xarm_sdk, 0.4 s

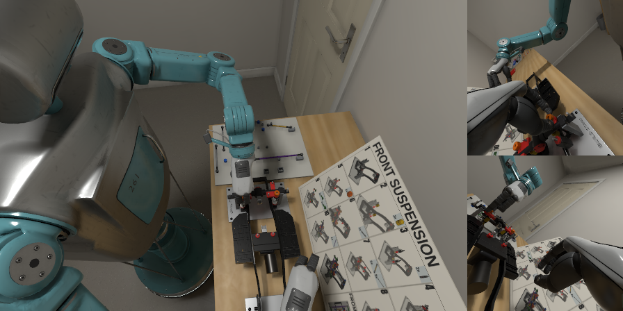R 528 -206 146, 35 44 -82, 29 78 55, 12, tips 15 33 124, 21 60 125, 4 60 125. L 385 -16 113, 1 -3 -100, -14 99 -3, 2, tips 11 -34 125, 20 -57 125, 7 -45 69. Base. Camera 405 -289 732, -6 55 -83, 100 3 -6
right.set_servo_cartesian([528.5, -206.3, 145.7, 146.4, 8.5, 153.9])
right.set_gripper_position(107)
right.move_thumb(14.8, 32.8, 124.3)
right.move_index(21.5, 59.7, 125.1)
right.move_middle(4.1, 60.1, 125.0)
left.set_servo_cartesian([384.7, -16.0, 113.5, -178.2, 0.4, -171.7])
left.set_gripper_position(14)
left.move_thumb(11.0, -34.4, 124.5)
left.move_index(19.9, -56.9, 125.3)
left.move_middle(6.6, -44.9, 69.4)
base.move(0.0, 0.0, 0.0)

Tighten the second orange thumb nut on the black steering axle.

right.set_servo_cartesian([528.7, -206.3, 145.6, 146.4, 8.5, 153.9])
right.set_gripper_position(105)
right.move_thumb(15.0, 32.9, 123.8)
right.move_index(21.5, 59.9, 125.2)
right.move_middle(4.1, 60.3, 125.1)
left.set_servo_cartesian([385.0, -16.0, 112.4, -178.2, 0.4, -171.8])
left.set_gripper_position(0)
left.move_thumb(4.3, -37.3, 124.2)
left.move_index(26.4, -55.2, 125.0)
left.move_middle(6.5, -44.8, 69.0)
base.move(0.1, 0.2, 0.0)
